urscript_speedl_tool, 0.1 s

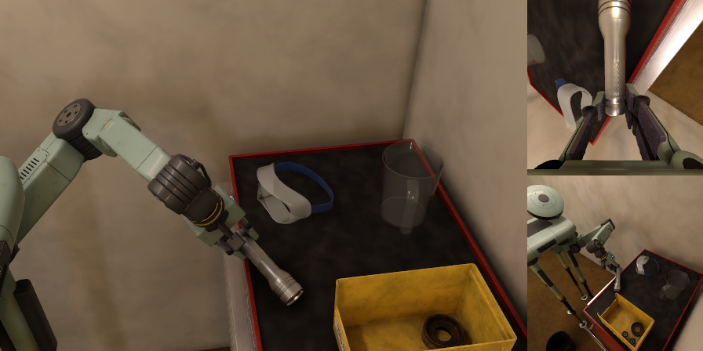R -47 765 744, 36 86 36, -74 50 -46, 29. Camera 833, -1 63 77, 100 1 0

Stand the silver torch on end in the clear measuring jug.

speedl(in_tool([-0.025, -0.138, -0.091, 0.83, -0.26, 1.30]), a=5)
rq_move(254)
